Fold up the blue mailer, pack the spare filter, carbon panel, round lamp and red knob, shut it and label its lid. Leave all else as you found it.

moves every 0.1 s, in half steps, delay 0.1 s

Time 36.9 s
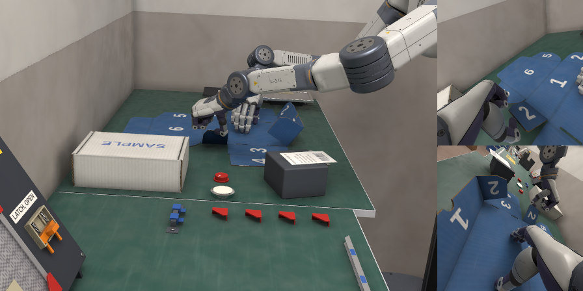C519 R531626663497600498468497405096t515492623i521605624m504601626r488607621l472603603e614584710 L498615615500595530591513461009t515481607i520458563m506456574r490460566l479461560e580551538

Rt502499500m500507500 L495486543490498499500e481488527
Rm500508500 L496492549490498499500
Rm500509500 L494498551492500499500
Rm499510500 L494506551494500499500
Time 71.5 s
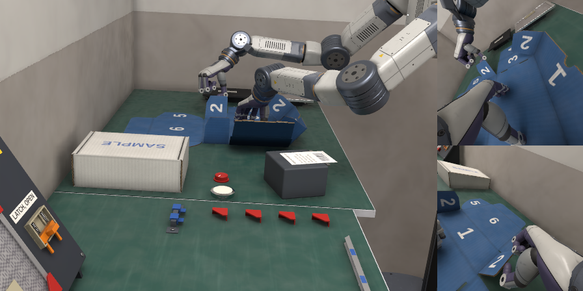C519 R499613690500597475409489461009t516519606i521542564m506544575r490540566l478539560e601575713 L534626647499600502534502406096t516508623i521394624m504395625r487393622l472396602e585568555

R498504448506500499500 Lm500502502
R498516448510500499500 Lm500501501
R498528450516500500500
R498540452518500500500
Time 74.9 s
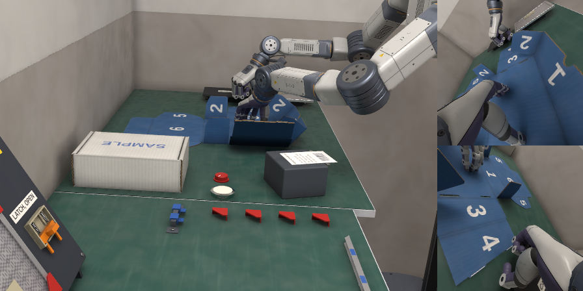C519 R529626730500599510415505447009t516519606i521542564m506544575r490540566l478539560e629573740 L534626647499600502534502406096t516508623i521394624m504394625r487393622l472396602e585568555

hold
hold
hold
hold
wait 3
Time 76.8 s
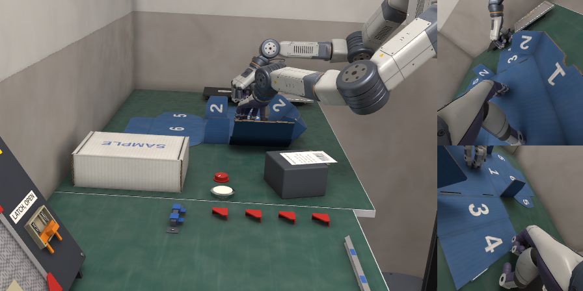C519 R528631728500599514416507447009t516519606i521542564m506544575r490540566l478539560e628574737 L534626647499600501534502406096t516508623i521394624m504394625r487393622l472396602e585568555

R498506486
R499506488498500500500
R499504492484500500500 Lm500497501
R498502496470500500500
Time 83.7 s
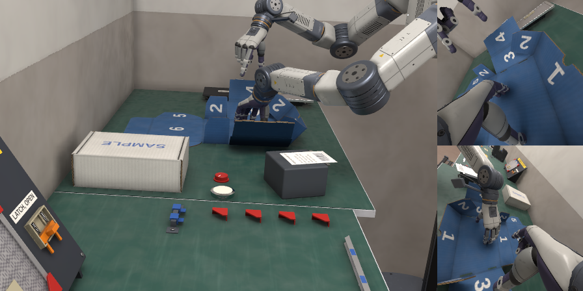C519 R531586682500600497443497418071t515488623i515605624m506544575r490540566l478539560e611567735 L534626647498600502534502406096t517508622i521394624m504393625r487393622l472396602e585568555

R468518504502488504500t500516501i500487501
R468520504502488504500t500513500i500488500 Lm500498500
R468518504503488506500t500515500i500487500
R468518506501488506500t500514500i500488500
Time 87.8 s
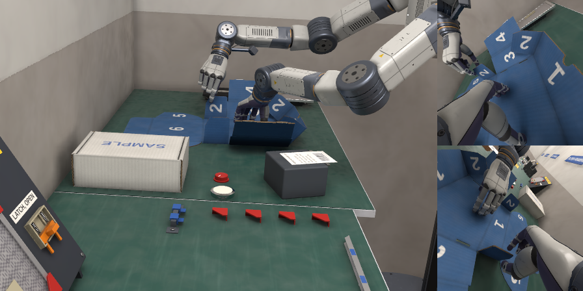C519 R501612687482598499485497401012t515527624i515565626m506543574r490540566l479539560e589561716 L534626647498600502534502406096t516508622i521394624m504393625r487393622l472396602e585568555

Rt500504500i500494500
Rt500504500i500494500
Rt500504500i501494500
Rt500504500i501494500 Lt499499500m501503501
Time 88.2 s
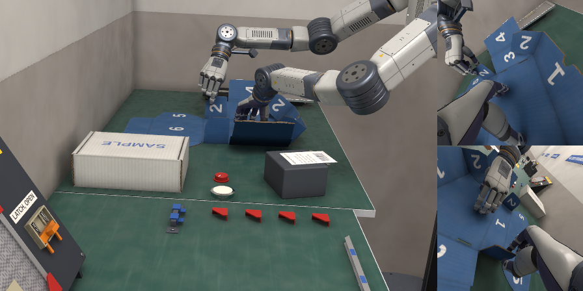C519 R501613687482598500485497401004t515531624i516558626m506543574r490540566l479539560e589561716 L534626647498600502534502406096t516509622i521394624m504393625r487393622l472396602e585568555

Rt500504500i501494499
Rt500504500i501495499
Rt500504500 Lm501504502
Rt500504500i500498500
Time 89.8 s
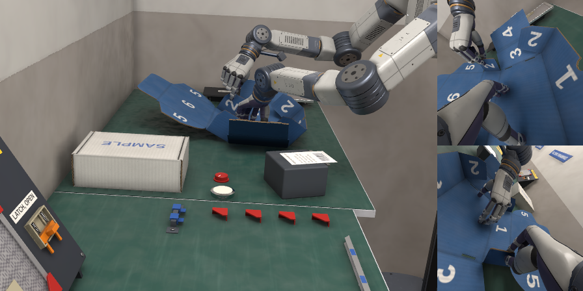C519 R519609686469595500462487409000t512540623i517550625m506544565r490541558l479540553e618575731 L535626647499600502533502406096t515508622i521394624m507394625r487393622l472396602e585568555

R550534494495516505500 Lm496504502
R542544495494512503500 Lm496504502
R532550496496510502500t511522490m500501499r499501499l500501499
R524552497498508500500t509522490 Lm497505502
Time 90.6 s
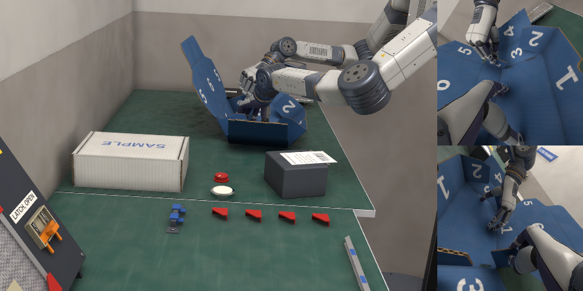C519 R529613684461592499452479415000t508545620i516553626m506545563r490543556l478542551e633580733 L535626647498600502533502406096t515508622i521394624m502393626r487393622l472396602e585568555

Lm500505501
Lt501500500
hold
Lt502500501
Lm501506502
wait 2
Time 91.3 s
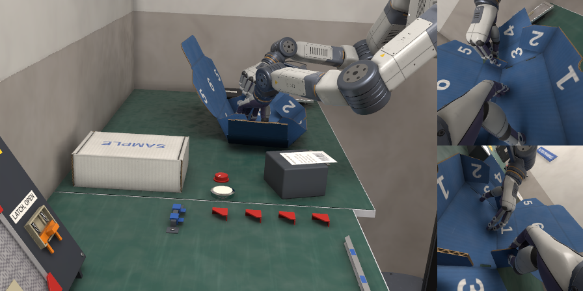C519 R529613684461592499452478415000t508545620i516553626m506545563r490543556l478542551e633580733 L535626647498600501533502406096t516508623i521394624m503393625r487393622l472396602e585568556

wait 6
Lt501501499
hold
Lm501506501
hold
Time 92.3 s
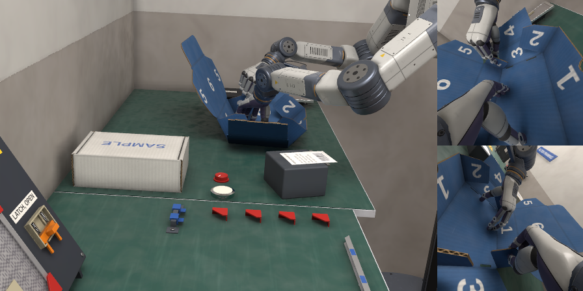C519 R529613684461592499452478415000t508545620i516553626m506545563r490543556l478542551e633580733 L535626647498600502534502406096t517508622i521394624m504393625r487393622l472396602e585568555

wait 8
Lt499500501
hold
Lt499500500
hold
hold
hold
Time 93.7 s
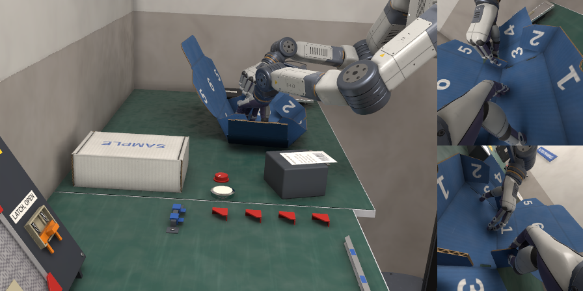C519 R529613684461592499452478415000t508545620i516553626m506545563r490543556l478542551e633580733 L535626647498600502534502406096t516508622i521394624m504393625r487393622l472396602e585568556

hold
hold
hold
hold
Lm500507502
hold
hold
hold
hold
Lt499500500m501507502
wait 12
Lt499500500
hold
hold
hold
hold
hold
Lm501507501
hold
hold
R497528504 Lt498499500
R499518504501502494500
R505518505501504494500
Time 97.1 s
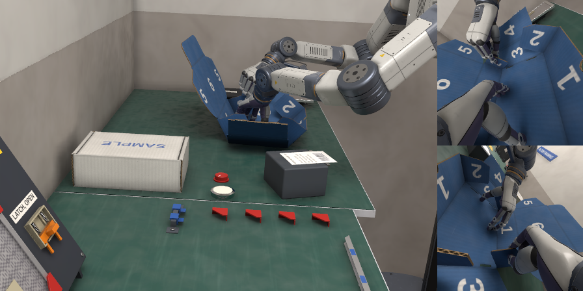C519 R529612684461592499451479415000t508545620i516553626m506545563r490543556l478542551e633580733 L535626647499600501534502406096t516509622i521394624m504394625r487393622l472396602e585568556

R515522504501508496500
R521528503501508496500 Lm500506502
R525532503501510496500
R523534503502510498500
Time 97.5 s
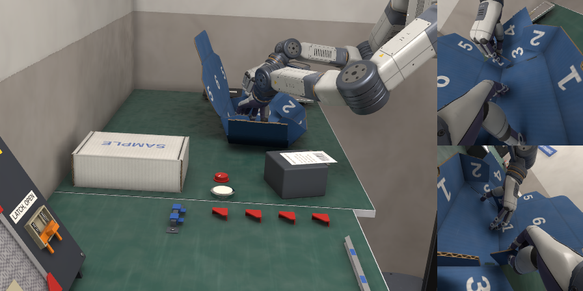C519 R533614685462592502446479419000t508544620i517553626m506545563r490543556l478542551e638581733 L534626647499600502534502406096t515508622i521394624m505394625r487393622l472396602e585568555

R520538501502510498500
R512532502
Lm500505502
hold
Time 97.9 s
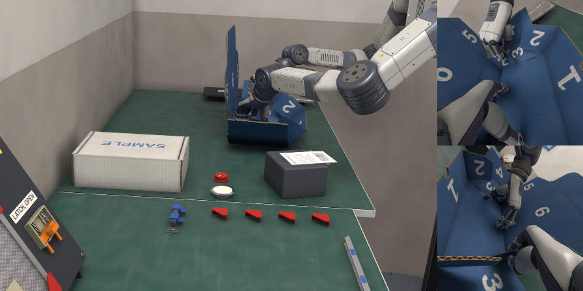C519 R536617685461592504442479421000t508544621i517552625m506545563r490543556l478542551e642582732 L534626647498600502534502406096t515508622i521394624m504394625r487393622l472396602e585568555

Lt500499500
hold
Lm499505502
hold
Lt501500500
hold
Lm499504502
hold
hold
Rt510523489i506472484
hold
hold
Lm500503501
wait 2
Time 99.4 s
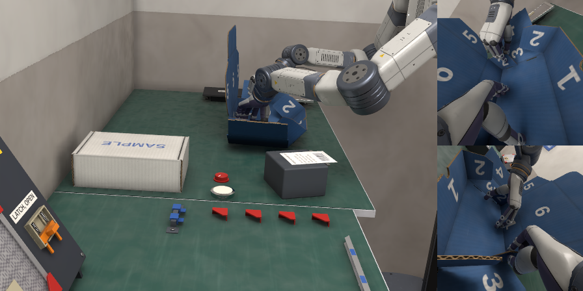C519 R536617685461592504442479421000t508544621i517552625m506545563r490543556l478542551e642582732 L534626647498600502534502406096t515508622i521394624m504394625r487393622l472396602e585568555

hold
hold
Lt501500500m499503501
hold
Lm499502501
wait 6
Ri505473485
hold
hold
hold
Lm499501501
hold
hold
hold
hold
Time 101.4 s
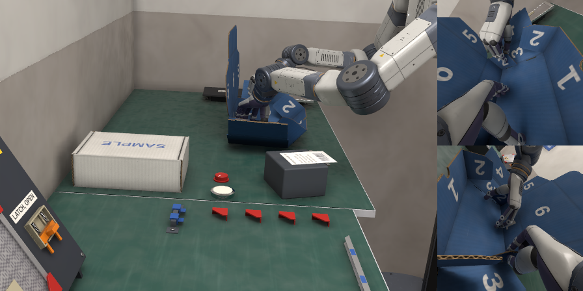C519 R536617685461592504442479421000t508544621i517552625m506545563r490543556l478542551e642582732 L534626647498600502533502406096t516508622i521394624m504394625r487393622l472396602e585568555

Lt502500501
hold
Rt511524488 Lt502500500
Lm499501502
Lt501497501i500502501m499506502r500502500l500502501
L503492490t500495502i500505501m499507501r500505500l500503502
L505450479494494497500m499508501e490476469
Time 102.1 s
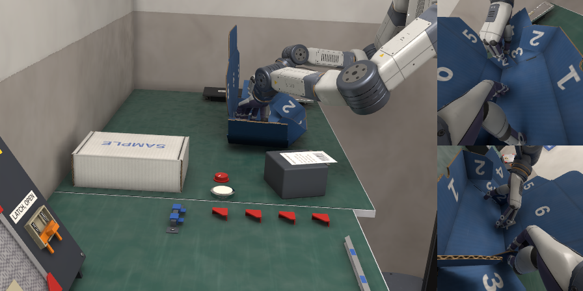C519 R536617685461592504442479421000t509544621i517552625m506545563r490543556l478542551e642582732 L535626647499600502533502406096t517507623i521395624m504394626r487395622l472397603e585567555

L508412467498490498500t499499502
L514400452500488500500t499503500i500498499m501500499
L518408435502486500500t499503500m501498499
L515418426502484500500
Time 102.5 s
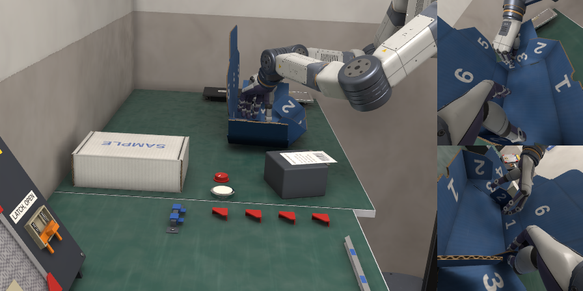C519 R536617685461592504442479421000t509544621i517552625m506545563r490543556l478542551e643582732 L537609639499600500540501408089t516506625i521403627m504401626r487398622l472399604e585561542

L512432416502484500500t499501500
L512444406502484500500
L513458398502482500500
L513470394502482502500
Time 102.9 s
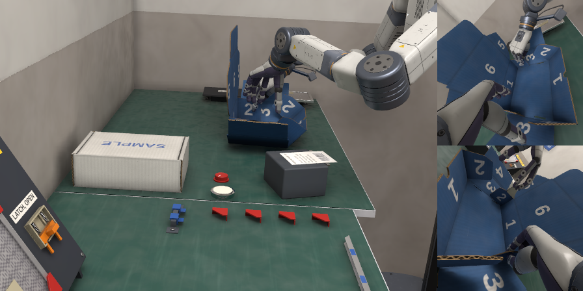C519 R536617685461592504442479421000t509544621i517552625m506545563r490543556l478542551e643582732 L540595620498600502551503414091t515507624i521403627m504399625r487398622l472399604e592556524

L513486392502482502500
L514498387502480502500
L521514393504478500500
L527530396504476501500e586460427
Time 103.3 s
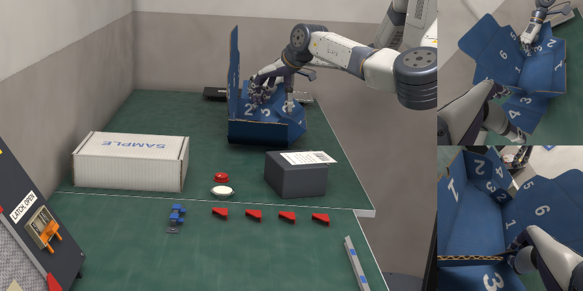C519 R536617685461592504442479421000t509544621i517552625m506545563r490543556l478542551e643582732 L543592598496600504562506422091t515507624i521403627m504399625r487398622l472399604e608550506

L537546411504476501500
L549562427502474502500
L543554454502480502500
Ri504473486 L522526481
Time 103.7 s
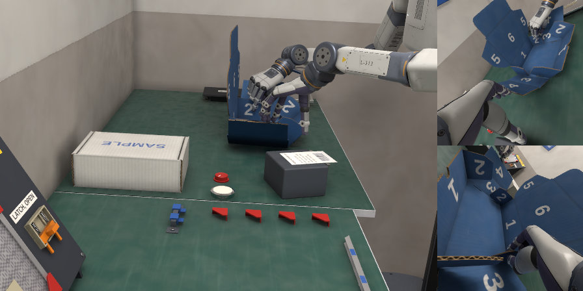C519 R536617685461592504442479421000t509544621i517552625m506545563r490543556l478542551e642582732 L552602580493600506575509435091t515507624i521403627m504399625r487398622l472399604e624544496

L502506498500498500500
hold
hold
L505498528500498500500
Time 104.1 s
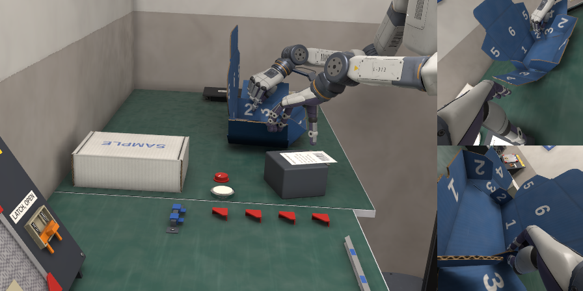C519 R536617685462592504442479421000t509544621i517552626m506545563r490543556l478542551e643582732 L553604579493600506576509436091t515507624i521403627m504399625r487398622l472399604e624544496

L511494553502498504500
L514490565512500515500
L514490561519498522500
L516490563517494522500i500495498
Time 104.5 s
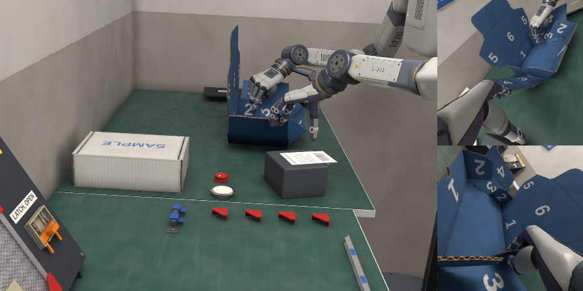C519 R536617685462592504442479421000t509544621i517552626m506545563r490543556l478542551e642582732 L556602591484598513576521438091t515507624i521403627m504399625r487398622l472399604e625551499

L514490567512488517500i500494498
L513488571510484513500i500493497
L513490571507482511500i501493497
L515498571506482513500i501493497
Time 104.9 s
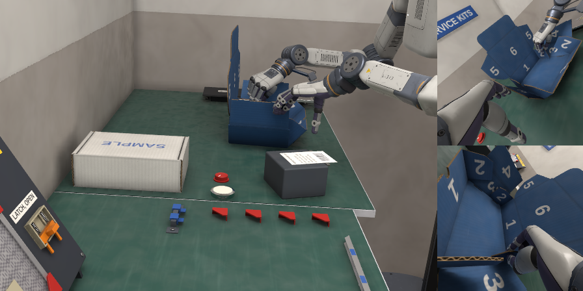C519 R536617685462592504442479421000t509544621i517552626m506545563r490543556l478542551e642582732 L558600603474595518578532447092t515507624i520402626m504399625r487398622l472399604e629567509

R498516502 L515508571506482513500i501493496
R498520500 L515514571508480513500i501493496e533578587
R498526502 L513516569508480513500i501493496
R498524502 L507522556508482519500
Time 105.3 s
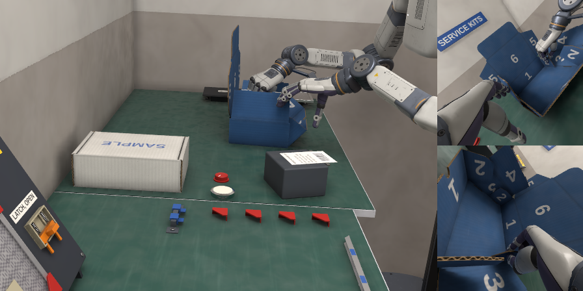C519 R536618685461592504442479421000t509544621i517552626m506545563r490543556l478542551e643582731 L562601617462591519582542460095t515507624i521396623m504399625r487398622l472399604e636583526

L503530540509484525500i501499500
L502536534510486531500i501502501
L498534531507488527500
L479520527500492504500i502504502
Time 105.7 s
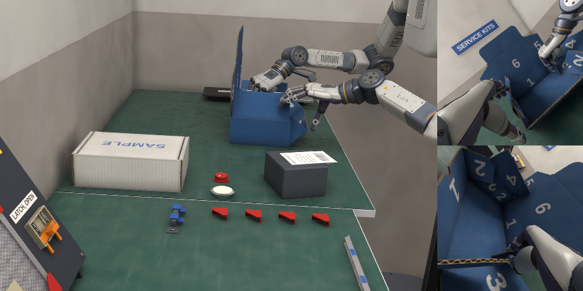C519 R536618685461592504442479421000t509544621i517552626m506545563r490543556l478542551e643582731 L562606626445581520576559473096t515507624i521392622m504399625r487398622l472399604e650591539

L456506520494496481500i502506503
L443498513490498469500i502506503
L443498513488500465500i501506503
L441502513488502469500i501505502
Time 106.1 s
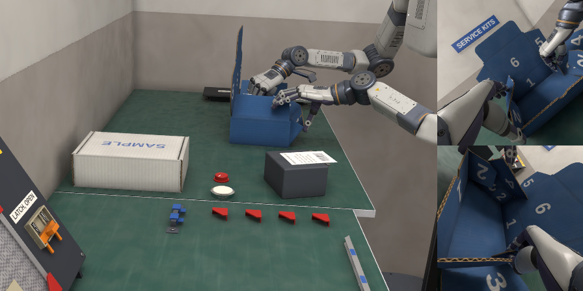C519 R536618685461592504442479421000t509544621i517552626m506545563r490543556l478542551e643582731 L555607629453587515583549475096t515508624i521396624m504399625r487398622l472399604e638593546

L441506511491506473500
L454510504491510475500i501503501
L472510499491512477500
L484508498494508485500t501497501
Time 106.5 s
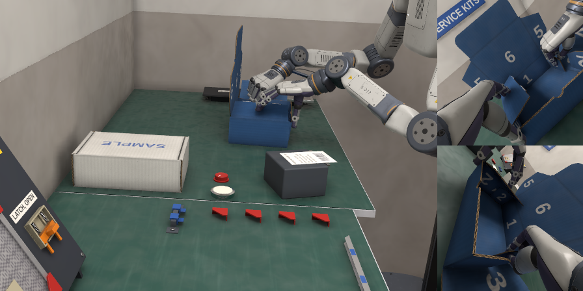C519 R536618685461592504442479421000t509544621i517552626m506545563r490543556l478542551e643582731 L547608631470595511589531468095t515509624i522400626m504399625r487398622l472399604e624591549

L492506497497504492500
Li500497499r500504500l500503501
L496504499t500493502i499499500m500501500l500503502
Lt500489502i499501500m500503500r500504500
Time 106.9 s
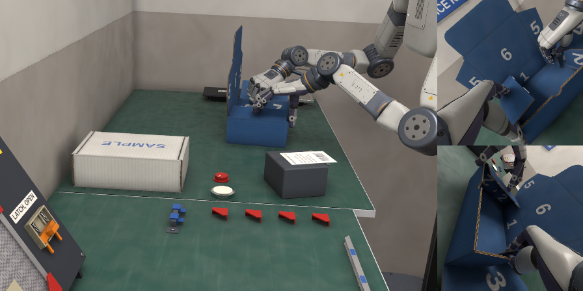C519 R536618685461592504442479421000t509544621i517553626m506545563r490543556l478542551e643582731 L546608631475596510590527465094t515508624i522400626m504399625r487400622l472401605e622590549

L494506497497508494500t500481503i499506501m500505500
L489508493495520489500t501473502i499512502m500507500e462478472
Rt511524488 L492508487492530487500t500474501i500512502m500508500
L500508484495536491500t500475499i500512502m501509500r500502500l500502501
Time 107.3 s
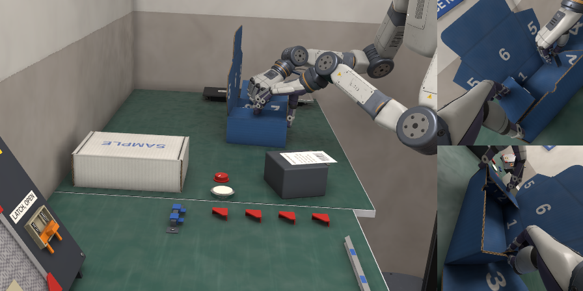C519 R536618685461592504442479421000t509544621i517553626m506545563r490543556l478542551e643582731 L546609630480597510587523457077t516495627i520405627m504402625r487403621l472402606e617587545

L510506485497540494500t500480498i500509501r500503500
L516504484498540498500i500507501m500508501r500503500l500503501
R500516500 L516502484500540498500t499488497i500507499m500508500r500504500l500503501
R500510500 L514504484500540500500t499483493i500518496m500520499r500511500l500510503
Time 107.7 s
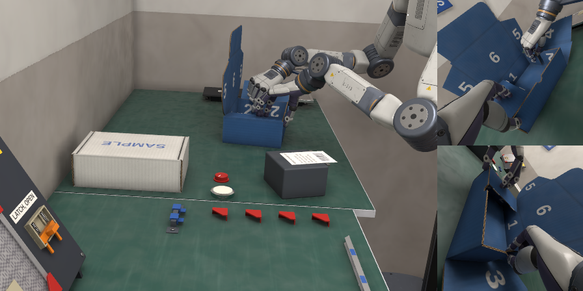C519 R535618685461592504442479421000t509544621i517553626m506545563r490543556l478542551e643582731 L549609628484598513573521435051t518476626i520413628m504407625r488406621l472405607e614580533

R500506500 L508506487502540500500t499494496i500512496m500516499r500517500l500515502
L500506488502540500500t498502499i501506498r500515500l500515501
L495506489504540501500t498503501i501501500m500511500r500514500l500514500
R500508500502500498500 L488508487506540501500t498505501i501500500
